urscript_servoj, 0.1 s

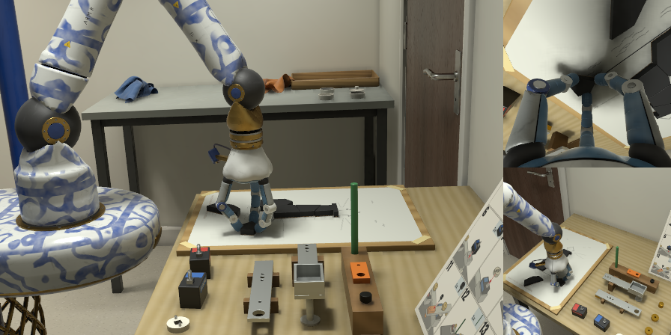R joints -34 24 -34 129 25 35 -37, 407 29 16, -1 1 -100, 95 32 0, 28, tips 0 -23 146, 19 11 146, -19 10 146. Torso joints 474. Base. Camera 495 -1090 454, -7 96 -28, 100 6 -5
servoj([-0.5938, 0.4133, -0.5926, 2.2433, 0.4340, 0.6021, -0.6533])
rq_move(205)
set_thumb([0.000, -0.023, 0.146])
set_index([0.019, 0.011, 0.146])
set_middle([-0.019, 0.010, 0.146])
set_torso([0.474])
set_base([0.000, 0.000, 0.0000])

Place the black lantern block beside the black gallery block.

servoj([-0.6227, 0.3778, -0.6213, 2.2329, 0.3917, 0.6420, -0.6136])
rq_move(232)
set_thumb([0.000, -0.018, 0.144])
set_index([0.012, 0.007, 0.143])
set_middle([-0.012, 0.008, 0.143])
